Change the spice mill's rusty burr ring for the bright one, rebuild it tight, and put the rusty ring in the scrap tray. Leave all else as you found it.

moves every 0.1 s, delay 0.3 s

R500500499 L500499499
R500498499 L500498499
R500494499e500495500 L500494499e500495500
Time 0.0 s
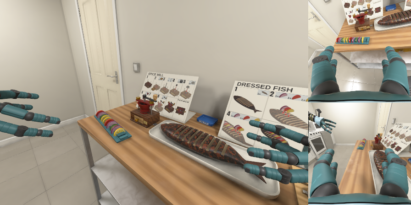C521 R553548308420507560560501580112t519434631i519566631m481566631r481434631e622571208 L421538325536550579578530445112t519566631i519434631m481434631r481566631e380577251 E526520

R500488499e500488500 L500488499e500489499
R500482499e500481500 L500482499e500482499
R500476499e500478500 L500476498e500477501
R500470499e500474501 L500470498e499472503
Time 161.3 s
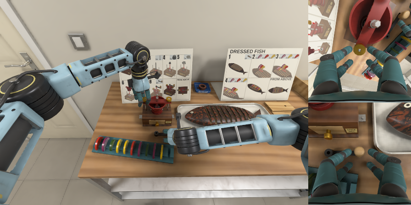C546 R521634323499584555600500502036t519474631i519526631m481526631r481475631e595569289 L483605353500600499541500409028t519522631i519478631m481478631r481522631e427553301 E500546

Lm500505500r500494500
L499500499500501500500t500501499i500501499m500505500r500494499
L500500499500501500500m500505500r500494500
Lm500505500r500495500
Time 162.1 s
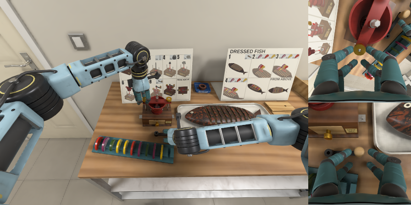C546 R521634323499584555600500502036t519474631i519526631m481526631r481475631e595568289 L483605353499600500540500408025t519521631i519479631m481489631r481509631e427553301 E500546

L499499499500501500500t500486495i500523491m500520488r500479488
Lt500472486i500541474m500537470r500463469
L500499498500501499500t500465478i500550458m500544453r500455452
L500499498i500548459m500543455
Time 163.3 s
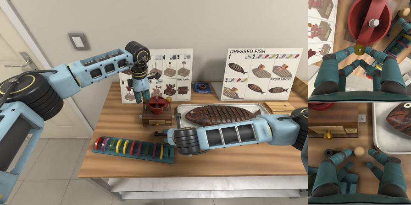C546 R521634323499584555600500502036t519474631i519526631m481526631r481475631e595568289 L483605353500600500537500407019t518517629i519482630m481495630r481504630e427553301 E500546

L499498501500517499500
L499498501500517500500
L500499501500518500500
L500499502500518500500
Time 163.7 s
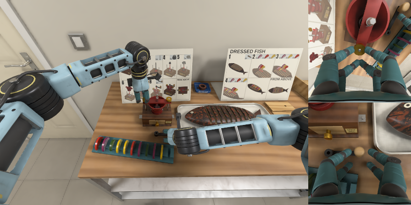C546 R521634323499584555600500502036t519474631i519526631m481526631r481475631e595568289 L482605353499600500526500404019t519517629i519482630m481495630r481504630e427553301 E500546

L500499501500517500500
L500498500500512500500
hold
L500499499
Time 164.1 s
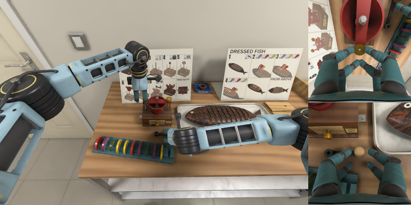C546 R521634323499584555600500502036t519474631i519526631m481526631r481475631e595568289 L482605354499600500506500400019t519517629i519482630m481495630r481504630e427553301 E500546

hold
hold
L500498499500505499500
L500498500500509499500
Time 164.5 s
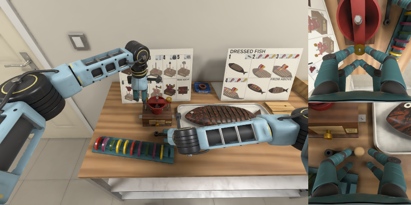C546 R521634323499584555600500502036t519474631i519526631m481526631r481475631e595569289 L482605355499600500496500400019t519517629i519482630m481495630r481504630e428553301 E500546

L500499500500511500500
L500498500500511500500
L500498500500508500500
hold
hold
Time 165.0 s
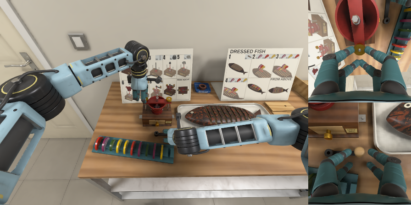C546 R521634323499584555600500502036t519474631i519526631m481526631r481475631e595569289 L482605355500600500489500401019t519517629i519482630m481495630r481504630e428553301 E500546

hold
hold
hold
L501499500500508500500
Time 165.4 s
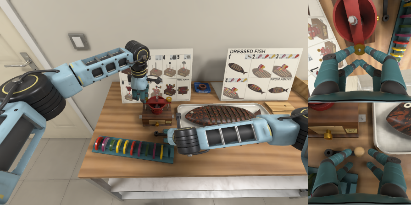C546 R521634323499584555600500502036t519474631i519526631m481526631r481475631e595568289 L482605355500600500483500402019t519517629i519483630m481495630r481504630e428553301 E500546

L501499501500515500500
L501499502499520500500
L501498502499520500500
L501498501500514500500
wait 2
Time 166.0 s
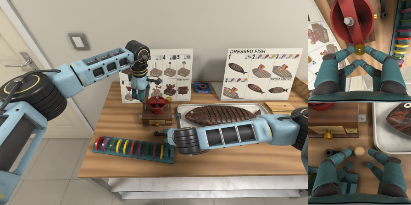C546 R521634323499584555600500502036t519474631i519526631m481526631r481475631e595569289 L483605356499600500470500405018t519517629i519483630m481495630r481504630e429553301 E500546

hold
L500499500500507499500
L501499501500514499500i501548458
L501499501499518500500
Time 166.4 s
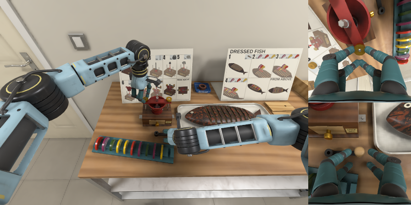C546 R521634323499584555600500502036t519474631i519526631m481526631r481475631e595568289 L483605357499600500459500409018t519517629i519483630m481495630r481504630e430553301 E500546

L502498501499518500500
L501498500500513500500
hold
L500498499
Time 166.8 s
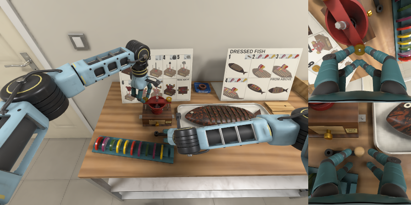C546 R521634323499584555600500502036t519474631i519526631m481526631r481475631e595569289 L483605357500600500447500416018t520517629i519483630m481495630r481504630e431553301 E500546

L500499499500502500500
hold
hold
hold
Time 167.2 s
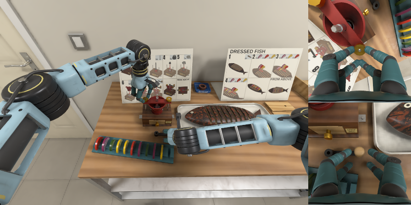C546 R521634323499584555600500502036t519474631i519526631m481526631r481475631e595569289 L483605357500600500440500420019t520517629i519483630m481495630r481504630e431553301 E500546

Rt500509500i500490500m500501500r500499500 Li501548458
Li501548458
Lt498467481i501548458
Rr500499500 Li502548458
Rt500503499i500497500 Li502548458
Rt500504499i500496500 Li502548458
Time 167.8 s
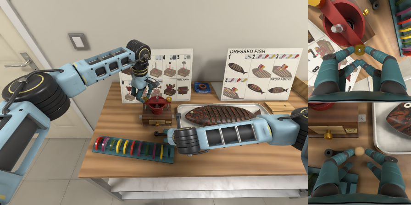C546 R521634323499584555600500502021t519482631i519519631m481526631r481474631e595569289 L483605357500600500440500420018t520517629i519483630m481495630r481504630e431553301 E500546

Rt499505499i500494500 Li502548458
Rt499505499i500493499 Li502548458
Rt499505499i500492498 Li502548458
Ri500492497 Li502548458
Li502548458
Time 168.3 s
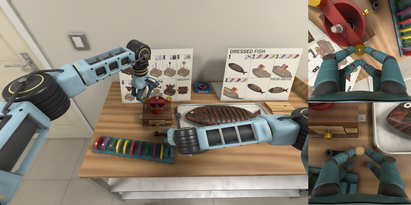C546 R521634323499584555600500502019t519483631i519518632m481526631r481473631e595569289 L483605357500600500440500420019t519517629i519483630m481495630r481504630e431553301 E500546

Li502548458
Li502548458
Li502548458
R500496499 Lt500482493i501530484m500527482r500472481
R500489499 L500498499t499500500i500500499m500499500r500499500
R500476500 Lt500502500i500498500m500498500r500502500
R500462501 Lt500503500i500496500m500496500r500504500
R500447502 Lt500510500i500490500m500485500r500516500
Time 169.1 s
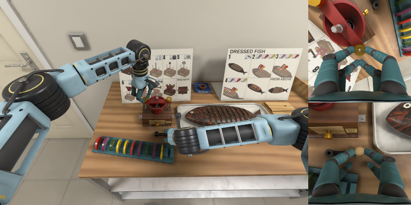C546 R521632323499584555600500502018t518483632i519517632m481526631r481473631e596568289 L483605358500600500440500420020t519519630i519482630m481494630r481505631e431553301 E500546

R500436503 Lt500513500i500489500m500481500r500520500
R501429503500499500500e505465498 Lt500509501i500494500r500518500e502502500
R501427504 Lt500501501m500490500
R503433509500499500500 L499495498t500496501
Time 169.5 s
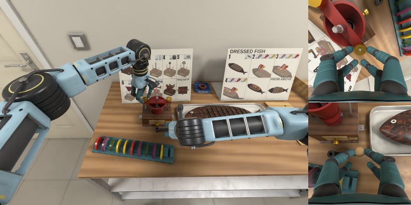C546 R521619324499584555600500502018t517483632i519517632m481527631r481473631e597563289 L483605357500600500439500421034t519526630i519476631m481485631r481514631e431553301 E500546

R505446516 L498486498500499500500
R508462526 L494480496499493498500
R512478536 L488480492499482494500e480491497
R513490540 L480482488498471490500
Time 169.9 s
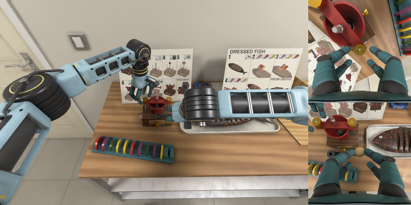C546 R522596326498584554600500503018t517483632i519517632m481527631r481473631e599552288 L483604357500600500439500421042t519529631i519471631m481473631r481527631e431553301 E500546

R512497537 L474484484498463487500
R508499527 L471484482497459486500
R504500515 L470485481497457485500
L470485481497457485500
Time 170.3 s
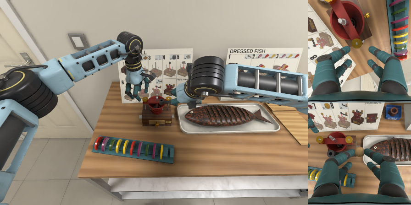C546 R526588338498584554600500503018t517483632i519517632m481527631r481473631e599549287 L479598355507600500459503409040t519528631i519471631m481472631r481528631e424550300 E500546

L470486480499457486500
L471486480501457486500
L471486480504457487500
L472486480506457487500
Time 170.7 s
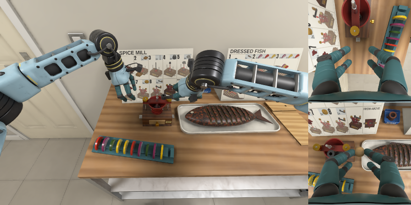C546 R528589344498584554600500503018t517483632i519517632m481527631r481473631e600550287 L468592348525597508515504401040t519528631i519471631m481472631r481528631e401552290 E500546

L473486480508457488500
L474486480509458488500
L474487480509458489500
L477488483508463490500
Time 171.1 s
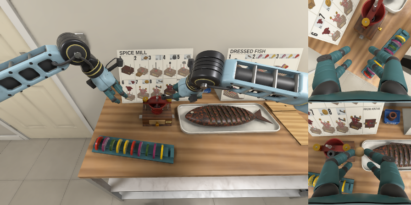C546 R528589344498584554600500503018t517483632i519517632m481527631r481473631e600550287 L459587343530591529563504423040t519528631i519471631m481472631r481528631e386552277 E500546

L482490486506470493500
L489493491504480495500
hold
hold
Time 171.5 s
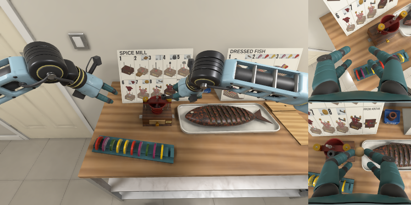C546 R528589344498584554600500503018t517483632i519517632m481527631r481473631e600550287 L451583338523584549589502455040t519528631i519471631m481472631r481528631e379553267 E500546

hold
hold
hold
hold
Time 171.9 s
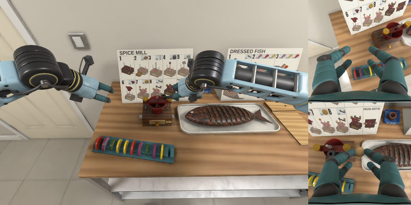C546 R528589344498584554600500503018t517483632i519517632m481527631r481473631e600550287 L449582336519582554594500467040t519528631i519471631m481472631r481528631e377553263 E500546

R501499498
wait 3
R497499503500500503500
R493500507500501506500
R489501511500502507500
R488501512501502506500
R488502511
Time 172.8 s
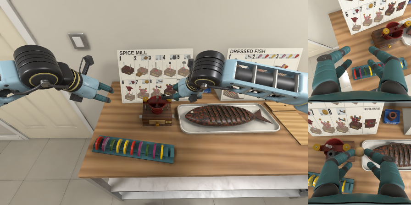C546 R528589344498584554600501503018t517483632i519517632m481527631r481473631e600550287 L449582336519582554594500467040t519528631i519471631m481472631r481528631e377553263 E500546

R490502510
R493502506 L500499498
R497503503
hold
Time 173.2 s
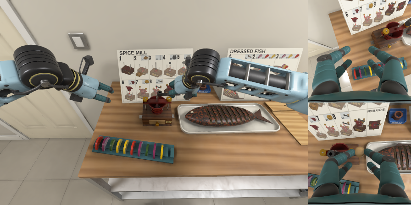C546 R523589349493584555600507501018t517483632i519517632m481527631r481473631e597551290 L449582336519582554594500467040t519528631i519471631m481472631r481528631e377553263 E500546

R501502499
R502502499
R501501498
R500501498
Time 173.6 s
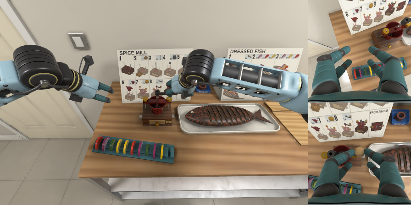C546 R522590351493583555600508501018t517483632i519517632m481527631r481473631e596551290 L449582336519582554594500467040t519528631i519471631m481472631r481528631e377552263 E500546

hold
R500501498
R501502499
R501504499
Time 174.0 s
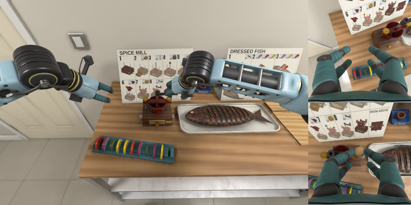C546 R522591351493583555600508501018t517483632i519517632m481527631r481473631e596552290 L449582336519582554594500467040t519528631i519471631m481472631r481528631e377552263 E500546

R501506499500500499500e498498501
R500508499 Le500497500
R500508499500500499500
hold
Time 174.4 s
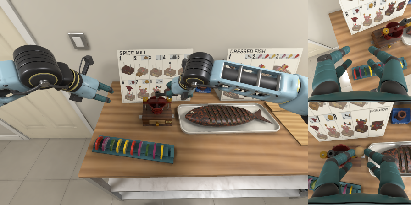C546 R522592351493583555600508501018t517483632i519517632m481527631r481473631e596552290 L449582336519582554594500467040t519528631i519471631m481472631r481528631e377553263 E500546

hold
hold
hold
Rt501500500i500500499
